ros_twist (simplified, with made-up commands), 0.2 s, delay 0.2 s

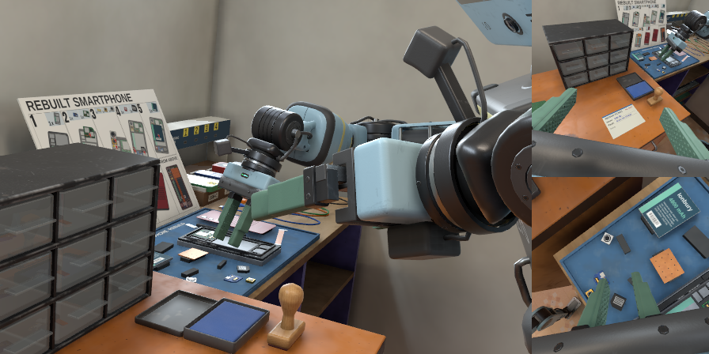R 572 -83 72, 26 36 -90, 81 -58 0, 30. L 371 445 289, 64 -64 -42, -74 -66 -13, 110. Base. Camera 340 923 419, 17 -96 -22, -97 -20 10

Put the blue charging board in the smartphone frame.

right_twist: {linear: {x: -0.032, y: 0.057, z: -0.050}, angular: {x: -0.14, y: 0.06, z: 0.47}}
right_gripper: {position: 0.030}
left_twist: {linear: {x: 0.000, y: 0.000, z: 0.000}, angular: {x: 0.00, y: 0.00, z: 0.00}}
left_gripper: {position: 0.110}
cmd_vel: {linear: {x: 0.000, y: 0.000}, angular: {z: 0.00}}
